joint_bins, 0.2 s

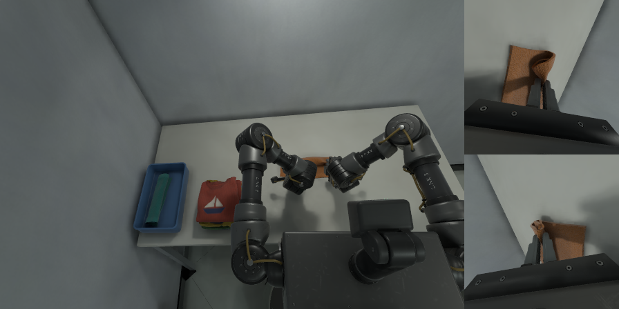R joints 101 -2 -130 115 -70 -54 121, 560 -66 33, 78 7 -63, -63 0 -78, 7. L joints 99 2 -128 118 -74 -57 121, 556 95 33, 78 -6 -62, 63 0 78, 7. Torso joints 633. Base. Camera -62 203 1074, 55 14 -83, 5 -99 -14

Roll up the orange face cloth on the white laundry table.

127 126 128 130 123 128 135 14 127 125 127 130 122 127 137 11 128 128 128 128
